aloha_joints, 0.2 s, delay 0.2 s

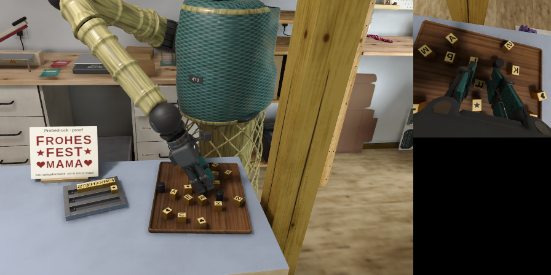R joints 115 5 53 107 -40 -29 127, 558 244 889, -22 45 -87, 90 43 -1, 34. Torso joints 631. Base. Camera 1269 607 1460, -79 -40 -47, -48 88 4
[2.002, 0.094, 0.920, 1.864, -0.706, -0.503, 2.213, 0.31, 0.631, 0.000, 0.000, 0.000]

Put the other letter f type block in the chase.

[2.002, 0.093, 0.920, 1.865, -0.705, -0.502, 2.213, 0.00, 0.631, 0.000, 0.000, 0.000]
